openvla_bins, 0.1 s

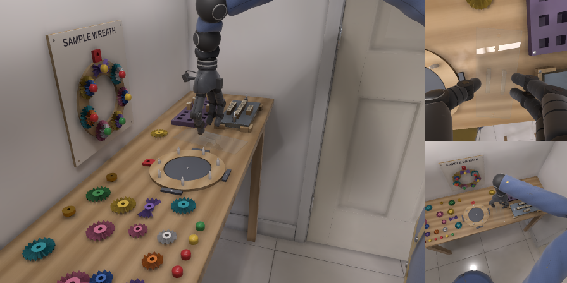R -17 -58 1054, 0 90 44, 49 -38 78, 54, tips 0 -39 177, 15 37 178, -15 37 178. Base. Camera 478, 0 -89 -45

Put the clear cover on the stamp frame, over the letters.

128 132 131 128 128 128 91 128 128 128 128 128 128 128 128 128 128 128 128
